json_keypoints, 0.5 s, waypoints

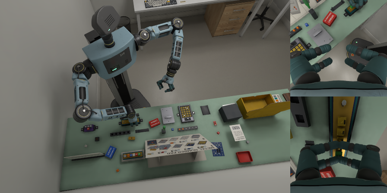R 392 -117 844, 1 1 -100, -91 41 -1, 0, tips 19 -5 109, 19 7 107, -19 6 103, -19 -6 103. L 380 185 989, 21 -58 -79, -94 -33 0, 29, tips 19 22 109, 19 -23 109, -19 -22 109, -19 23 109. Base. Camera 811 -217 2055, -40 22 -89, 58 81 -6
{"right": {"points": [390.7, -118.6, 963.9, 401.3, -121.2, 844.0, 383.1, -113.0, 843.9], "thumb": [18.6, -5.4, 108.9], "index": [18.6, 6.7, 107.4], "middle": [-18.6, 5.6, 102.6], "ring": [-18.6, -6.3, 102.6]}, "left": {"points": [354.9, 254.5, 1083.8, 356.6, 176.7, 989.3, 402.8, 193.1, 989.3], "thumb": [18.6, 22.5, 108.9], "index": [18.6, -22.7, 109.1], "middle": [-18.6, -22.4, 109.0], "ring": [-18.6, 22.5, 109.1]}, "base": [0.0, 0.0, 0.000]}

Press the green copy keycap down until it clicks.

{"right": {"points": [392.6, -118.4, 962.6, 402.7, -121.9, 842.7, 384.5, -113.7, 842.6], "thumb": [18.6, -5.6, 107.6], "index": [18.6, 5.7, 107.4], "middle": [-18.6, 6.9, 107.5], "ring": [-18.6, -7.4, 107.2]}, "left": {"points": [358.1, 254.2, 1083.1, 359.6, 176.4, 988.5, 405.8, 192.8, 988.5], "thumb": [18.6, 22.2, 109.0], "index": [18.6, -22.9, 109.3], "middle": [-18.6, -22.1, 109.1], "ring": [-18.6, 22.4, 109.3]}}
